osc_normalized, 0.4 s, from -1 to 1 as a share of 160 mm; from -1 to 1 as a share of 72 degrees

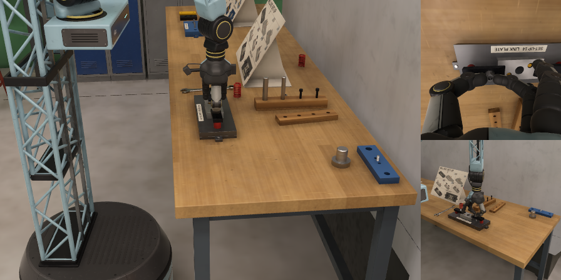R 496 -111 75, 0 7 -100, -5 100 7, 10, tips 0 -19 157, 30 95 176, 0 14 160, -30 94 176. Base. Camera 517 -1674 775, -2 88 -47, 100 2 -1

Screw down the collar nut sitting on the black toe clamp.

[-0.009, 0.001, -0.004, 0.000, 0.003, 0.443, 0.82, 0.000, -0.025, 0.006, 0.000, 0.000, 0.000, 0.000, 0.041, 0.010, 0.000, 0.000, 0.000, 0.000, 0.000, 0.000]
